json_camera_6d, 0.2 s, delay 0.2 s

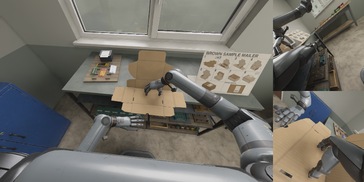R 126 21 705, -2 61 79, -99 -10 6, 83, tips 17 -4 123, 28 95 125, 6 96 124, -17 96 121. L -43 258 651, 34 54 77, -93 33 17, 28, tips 58 -103 74, 33 -143 96, 6 -153 101, -22 -144 97. Base. Head 5 52. Camera 1445, 0 -62 -79
{"right": {"position": [0.126, 0.021, 0.705], "rotation": [-0.117, 0.788, -0.604, -0.993, -0.103, 0.059], "gripper": 0.083, "thumb": [0.017, -0.004, 0.123], "index": [0.028, 0.095, 0.125], "middle": [0.006, 0.096, 0.124], "ring": [-0.017, 0.096, 0.121]}, "left": {"position": [-0.043, 0.258, 0.651], "rotation": [0.160, 0.774, -0.612, -0.928, 0.329, 0.173], "gripper": 0.028, "thumb": [0.058, -0.103, 0.074], "index": [0.033, -0.143, 0.096], "middle": [0.006, -0.153, 0.101], "ring": [-0.022, -0.144, 0.097]}, "base": [0.000, 0.000, 0.000], "head": [0.089, 0.907]}

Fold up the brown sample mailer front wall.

{"right": {"position": [0.129, 0.030, 0.714], "rotation": [-0.114, 0.782, -0.613, -0.993, -0.104, 0.051], "gripper": 0.081, "thumb": [0.016, -0.001, 0.124], "index": [0.028, 0.096, 0.125], "middle": [0.006, 0.095, 0.125], "ring": [-0.017, 0.096, 0.121]}, "left": {"position": [-0.029, 0.239, 0.664], "rotation": [0.162, 0.774, -0.612, -0.928, 0.331, 0.173], "gripper": 0.028, "thumb": [0.058, -0.103, 0.074], "index": [0.033, -0.143, 0.096], "middle": [0.006, -0.153, 0.101], "ring": [-0.022, -0.143, 0.098]}, "base": [0.000, 0.000, -0.001], "head": [0.089, 0.907]}
